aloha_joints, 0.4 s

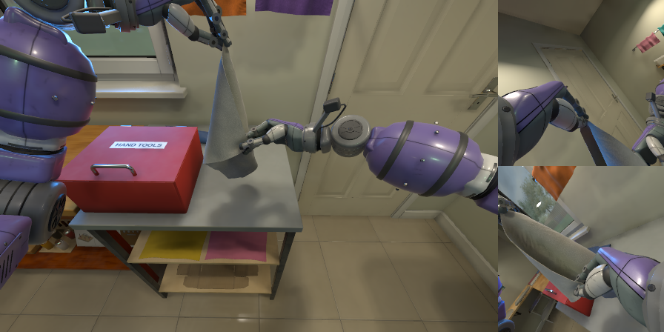R joints 95 48 -80 100 129 -22 33, 526 12 1088, -29 93 -24, 96 27 -12, 0, tips 15 38 125, 21 51 126, 4 49 126, -12 48 122. L joints 87 29 -20 100 82 -65 -11, 567 51 1282, 37 -60 -70, -37 60 -71, 0, tips 14 -43 124, 22 -51 126, 2 -47 125, -13 -47 122. Torso joints 451. Base. Head 0 42. Camera 162 0 1343, 74 0 -67, 0 -100 0
[1.522, 0.505, -0.350, 1.741, 1.428, -1.127, -0.185, 0.00, 0.014, -0.043, 0.124, 0.022, -0.051, 0.126, 0.002, -0.047, 0.125, -0.013, -0.047, 0.122, 1.661, 0.841, -1.394, 1.746, 2.246, -0.392, 0.574, 0.00, 0.015, 0.038, 0.125, 0.021, 0.051, 0.126, 0.004, 0.049, 0.126, -0.012, 0.048, 0.122, 0.451, 0.000, 0.000, 0.000, 0.001, 0.733]

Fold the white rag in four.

[1.522, 0.505, -0.350, 1.740, 1.429, -1.128, -0.187, 0.00, 0.019, -0.074, 0.108, 0.019, -0.031, 0.116, 0.005, -0.038, 0.120, -0.013, -0.047, 0.122, 1.661, 0.841, -1.394, 1.746, 2.246, -0.392, 0.574, 0.00, 0.017, 0.058, 0.119, 0.020, 0.040, 0.122, 0.005, 0.042, 0.123, -0.012, 0.048, 0.122, 0.451, 0.000, 0.000, 0.000, 0.001, 0.733]
